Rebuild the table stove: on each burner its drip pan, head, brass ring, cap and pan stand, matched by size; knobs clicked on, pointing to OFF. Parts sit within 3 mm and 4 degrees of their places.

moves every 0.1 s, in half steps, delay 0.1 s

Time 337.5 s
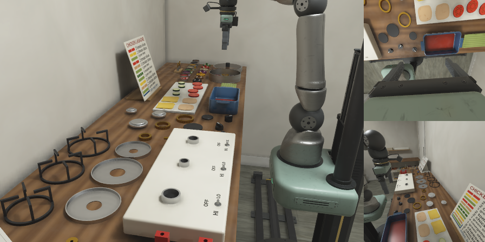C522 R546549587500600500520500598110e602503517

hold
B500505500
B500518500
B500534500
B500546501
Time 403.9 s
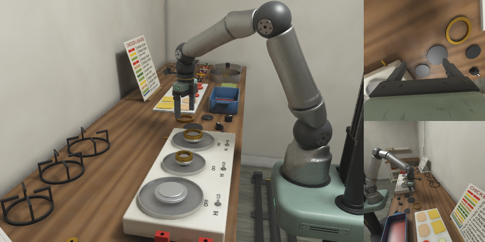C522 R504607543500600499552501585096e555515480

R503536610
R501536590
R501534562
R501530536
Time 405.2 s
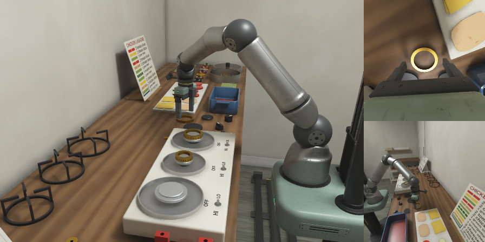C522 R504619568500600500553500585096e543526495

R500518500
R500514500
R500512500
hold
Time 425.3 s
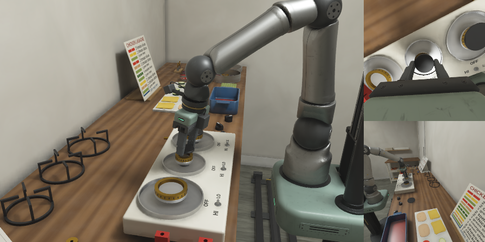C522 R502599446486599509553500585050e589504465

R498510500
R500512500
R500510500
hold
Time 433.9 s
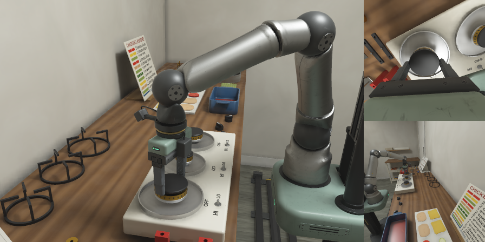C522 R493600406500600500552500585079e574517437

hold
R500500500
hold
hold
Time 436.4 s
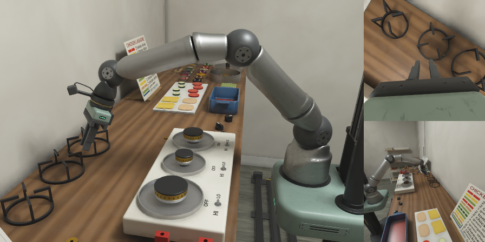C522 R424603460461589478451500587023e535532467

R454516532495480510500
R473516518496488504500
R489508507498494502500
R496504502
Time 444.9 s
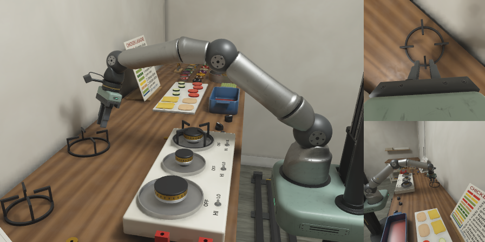C522 R428607508472594481445500584024e529540489

hold
hold
R500514498
R500526498
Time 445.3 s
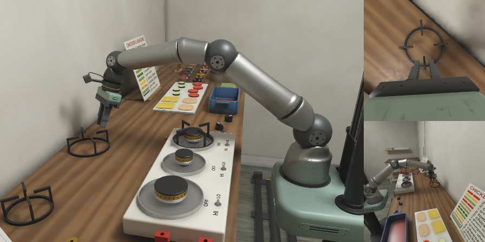C522 R428607508471594481445500584024e529540489

R498530500
R500524500
R500518500
R500512500
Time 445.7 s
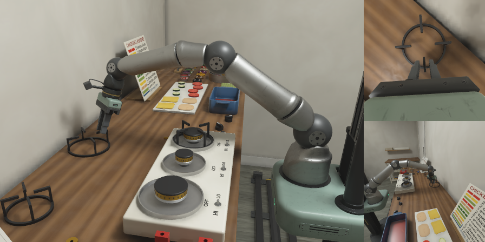C522 R427613508471594481445500584024e528541489

R500508500
hold
hold
R500498500500500500476
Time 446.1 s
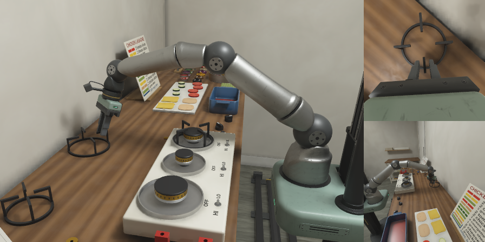C522 R427614508471594481445500584024e528541489

hold
hold
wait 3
R506486496
R513472485
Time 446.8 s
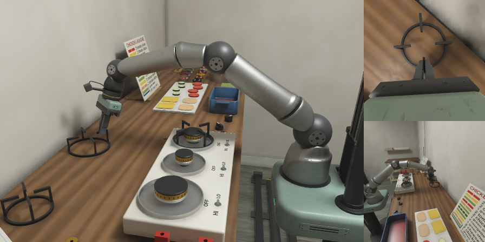C522 R428614508472594481445500584005e528541489

R533460459
R551456434
R564452417e568426446
R571454412e574430446
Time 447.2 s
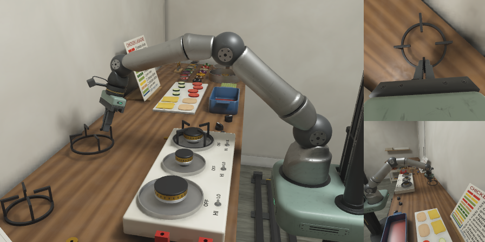C522 R436605497471594481446500584005e539528480

R573458410
R573458410
R571460410
R573462408
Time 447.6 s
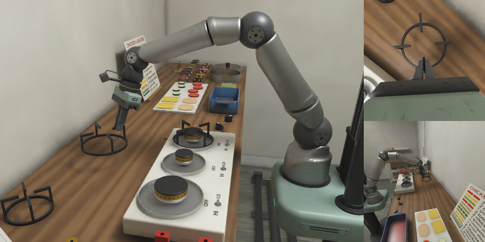C522 R452596477471594482446500584005e557515472

R573464408
R575464408
R575466408
R575470406
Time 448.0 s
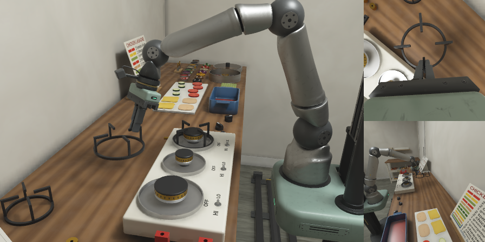C522 R468589457471594482446500584005e574507469

R573472406
R575474404
R575480404
R575488406
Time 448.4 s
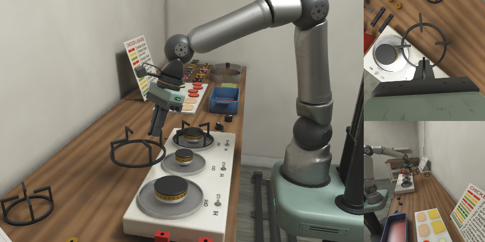C522 R485583436471594482446500584005e587504470

R573500410
R568514416
R545534440
R526546468
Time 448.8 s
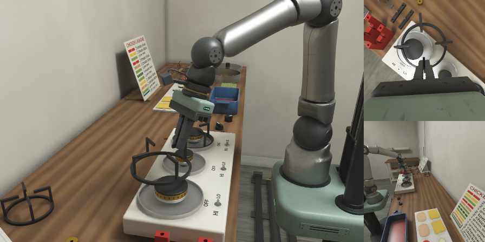C522 R500585417472594482446500584005e592503470

R511542487
R505530492
R502516496
hold
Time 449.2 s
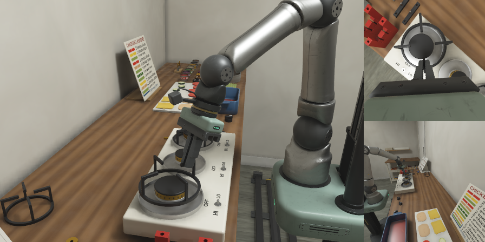C522 R502593414472594481445500584005e590503468

hold
R504502498
R506506494498500502500
R504508494
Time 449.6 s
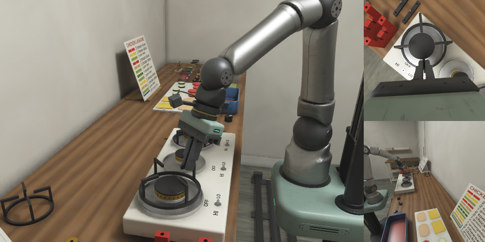C522 R503594413472594481445500584005e590503468

R502508498
R500510500
R500510500
R500510500
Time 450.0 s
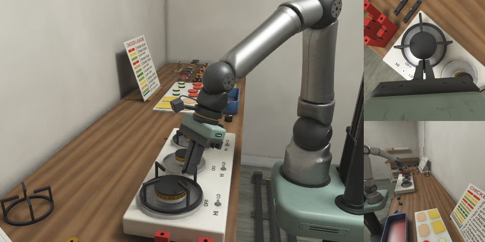C522 R503597413471594481445500584005e590504468

R500508500
hold
R500500500
hold
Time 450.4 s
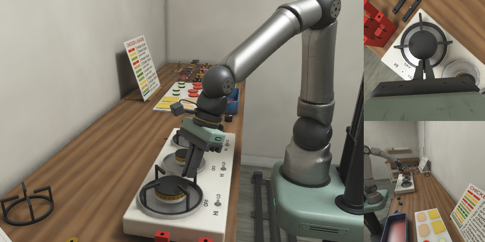C522 R503598413471594481445500584005e589504467

hold
R500500500500500500512
hold
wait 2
R498488500
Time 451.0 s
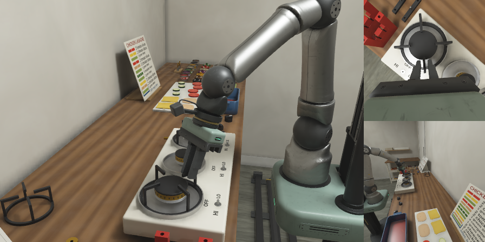C522 R503598413471594481445500584017e589504467

R496466500
R472454502500500502500
R432456503498500504500
R396472506496500504500
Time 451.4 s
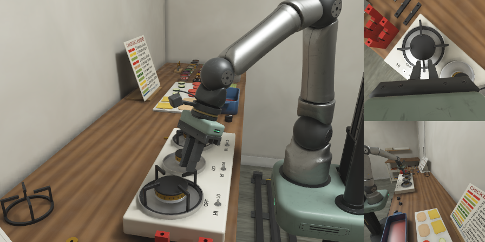C522 R499591413470594481445500584017e587504467

R378490508496500504500e428524456
R372504506496500506507
R370514504496500506500
R370520508496500506500
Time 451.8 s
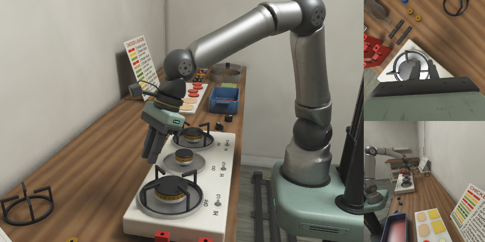C522 R472589414467592478445500584024e569511458

R370524506497500508500
R372526506495500508500
R372530506494500506500
R374534508496500506500
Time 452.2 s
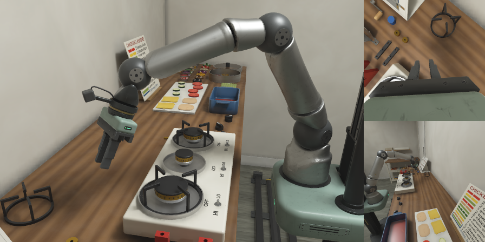C522 R444594416463590476445500584024e548525454

R378536506497500508500
R390534505495500508500
R408532503
R434528501498502504500
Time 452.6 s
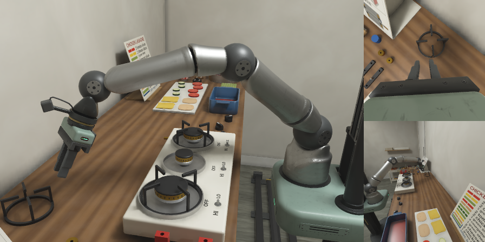C522 R419602418460588473445500584024e528545454

R458524499498502504500
R478512502
R490506501
hold
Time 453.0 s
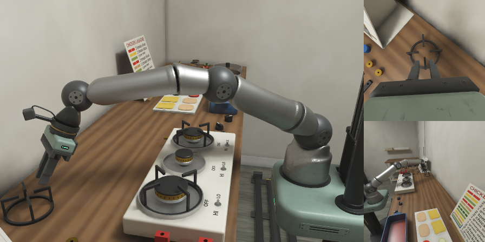C522 R410606418458587473446500584024e523553454

hold
hold
R502514500
R502528500
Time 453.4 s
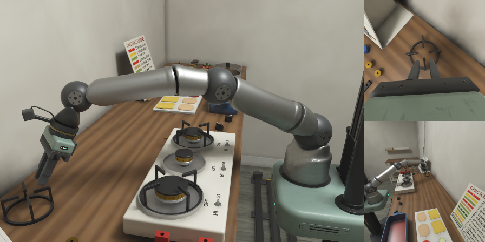C522 R410606418458586473446500584024e523553454

R500530500
R500526500
R500520500
R500514500
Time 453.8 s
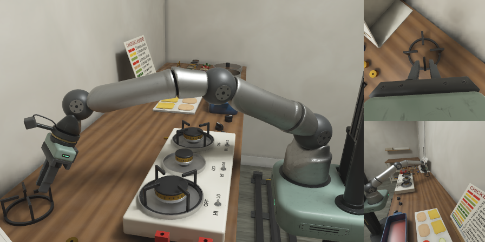C522 R411612418458587473446500584024e523554454

R500506500
hold
R500500500
R500500500500500500476
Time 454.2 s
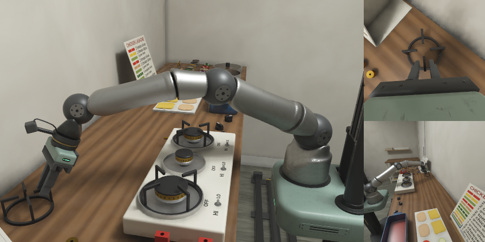C522 R411614418458586473446500584024e523554454

hold
hold
hold
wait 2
R508484503500504500500
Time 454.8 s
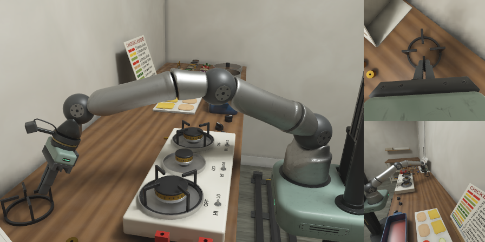C522 R411614418458586473446500584006e523554454

R525468506500512500500
R557456512500528500500
R588452517500542500500e599388462
R610448523500552500500
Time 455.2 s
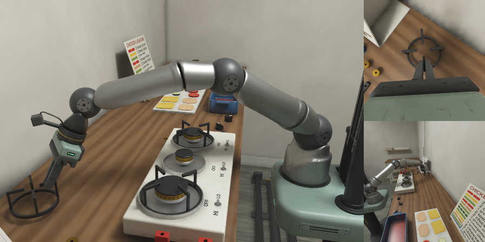C522 R419607420454587480459500591006e536537449

R620448527500558500500
R623452528500560500500
R625454528500560500500
R627458528500560500500
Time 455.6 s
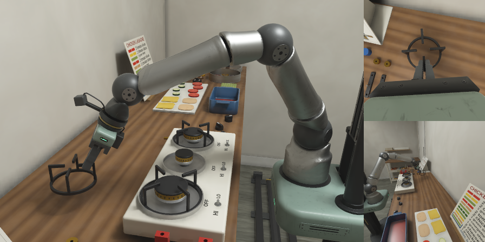C522 R445597426450586500501500600006e563519441

R628458526500562500500
R628460526500562500500
R629464528502562498500e598476498
R631468528502562498500e589480507
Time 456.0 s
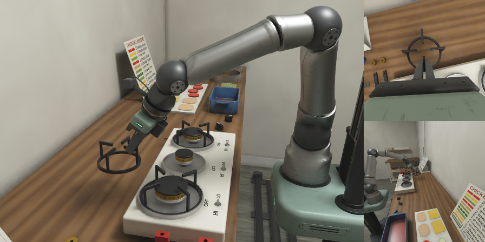C522 R473588432455587522546501589006e587512440

R626472524502560500500e580482518
R612484521502552500500e562484523
R592500517502542500500e537484533
R555522510502528500500e513492517
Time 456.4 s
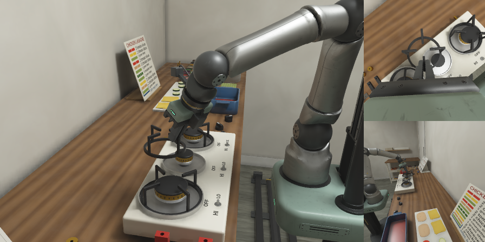C522 R499584437469587538578500563006e600508446

R524540502500514500500e498502494
R510542497e495506486
R506532502e497504490
R504516502e498502494
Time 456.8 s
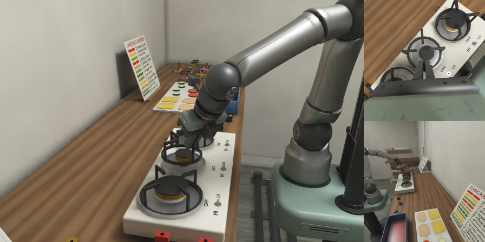C522 R505592438473587541584500555006e599508444

Re500500498
hold
hold
R504504504
R507510507
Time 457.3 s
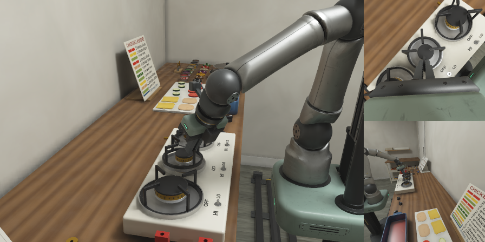C522 R505594438473587541583500555006e599508444

R504510506502500502500
R502510502
R502510500
R500510502
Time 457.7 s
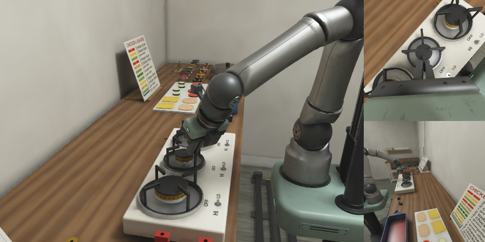C522 R506596439472587542583500555006e600508444

R498510500
R500508500
hold
R500500500
